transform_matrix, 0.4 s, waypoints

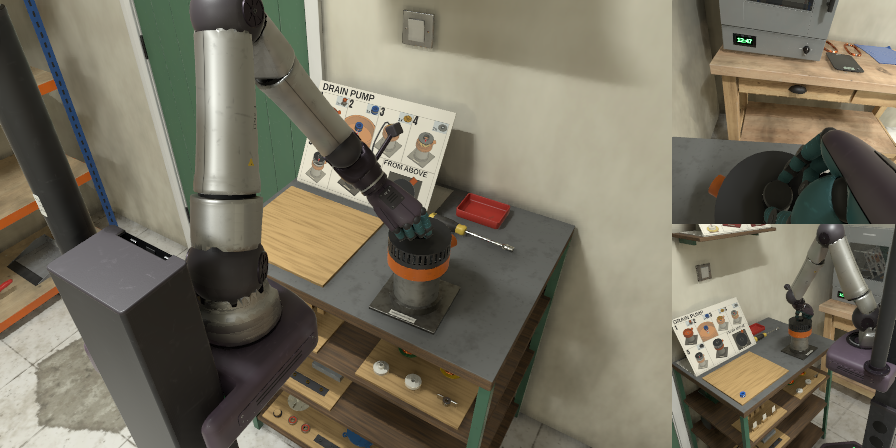R 465 -114 207, 42 -15 -89, -34 -94 0, 14, tips 15 26 125, 15 67 125, 6 44 69, -10 40 61, -21 40 55. Base. Camera -318 -475 896, 64 46 -62, 56 -83 -4
matrix: 0.840 -0.344 0.421 0.465 -0.307 -0.939 -0.154 -0.114 0.448 0.000 -0.894 0.207; gripper: 0.014; thumb: 0.015 0.026 0.125; index: 0.015 0.067 0.125; middle: 0.006 0.044 0.069; ring: -0.010 0.040 0.061; little: -0.021 0.040 0.055
base: 0.000 0.000 0.000

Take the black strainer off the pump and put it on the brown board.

matrix: 0.866 -0.245 0.435 0.464 -0.218 -0.970 -0.112 -0.086 0.449 0.002 -0.893 0.264; gripper: 0.000; thumb: 0.019 0.054 0.114; index: 0.020 0.040 0.115; middle: 0.006 0.044 0.064; ring: -0.010 0.041 0.057; little: -0.021 0.041 0.052
